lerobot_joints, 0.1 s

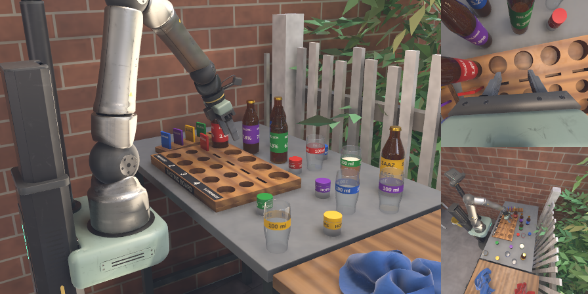R joints -19 7 9 125 -26 30 54, 461 164 114, 39 -3 -92, -10 -100 -1, 57. Torso joints 413. Base. Camera -236 -1000 522, 47 83 -32, 86 -50 -3
{"j1.pos": -19.0, "j2.pos": 7.3, "j3.pos": 8.6, "j4.pos": 125.4, "j5.pos": -26.3, "j6.pos": 30.0, "j7.pos": 53.8, "grip.pos": 52, "t1.pos": 412.9, "forward.pos": 0.0, "left.pos": 0.0, "turn_left.pos": 0.0}

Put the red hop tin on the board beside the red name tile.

{"j1.pos": -14.1, "j2.pos": 10.2, "j3.pos": 6.5, "j4.pos": 122.3, "j5.pos": -23.3, "j6.pos": 30.0, "j7.pos": 47.3, "grip.pos": 52, "t1.pos": 412.9, "forward.pos": 0.0, "left.pos": 0.0, "turn_left.pos": 0.0}
